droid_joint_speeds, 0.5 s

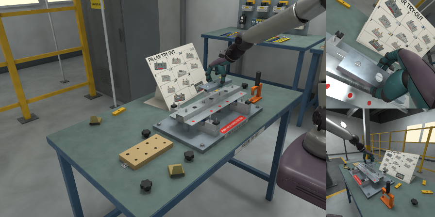R joints 49 23 35 101 -7 23 -11, 570 -142 166, 2 0 -100, 100 -6 2, 46, tips 16 17 124, 24 78 125, 7 78 125, -10 43 55, -22 42 51. Torso joints 685. Base. Camera -51 794 591, 65 -62 -45, -70 -71 -4

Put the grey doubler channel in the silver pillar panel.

[-0.09, 0.11, -0.07, 0.07, -0.05, -0.17, 0.01, 0.68, 0.000, 0.000, 0.000, 0.000, 0.000, 0.000, 0.000, 0.000, 0.000, 0.000, 0.000, 0.000, 0.000, 0.000, 0.000, 0.000, 0.000, 0.000, 0.000]
